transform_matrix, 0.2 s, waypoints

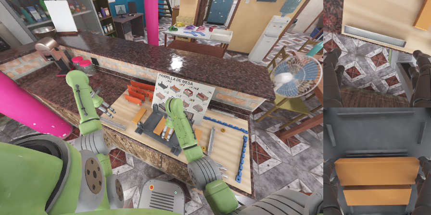R 465 11 992, 0 0 -100, -94 34 0, 126, tips 18 -80 142, 18 80 142, -18 80 142, -18 -81 142. L 441 457 1114, 0 0 -100, 0 -100 0, 126, tips 18 74 147, 18 -74 147, -18 -74 147, -18 74 147. Base. Camera 109 15 1667, 62 11 -78, 17 -99 0
right matrix: -0.340 -0.941 -0.002 0.465 -0.941 0.340 -0.004 0.011 0.005 0.000 -1.000 0.992; gripper: 0.126; thumb: 0.018 -0.080 0.142; index: 0.018 0.080 0.142; middle: -0.018 0.080 0.142; ring: -0.018 -0.081 0.142
left matrix: 1.000 -0.001 0.004 0.441 -0.001 -1.000 0.000 0.457 0.004 0.000 -1.000 1.114; gripper: 0.126; thumb: 0.018 0.074 0.147; index: 0.018 -0.074 0.147; middle: -0.018 -0.074 0.147; ring: -0.018 0.074 0.147
base: 0.000 0.000 0.000

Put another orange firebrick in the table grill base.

right matrix: -0.339 -0.941 -0.001 0.466 -0.941 0.339 -0.003 0.011 0.003 0.000 -1.000 0.989; thumb: 0.018 -0.050 0.150; index: 0.018 0.039 0.150; middle: -0.018 0.035 0.150; ring: -0.018 -0.033 0.151
left matrix: 1.000 -0.001 0.003 0.441 -0.001 -1.000 0.000 0.457 0.003 0.000 -1.000 1.114
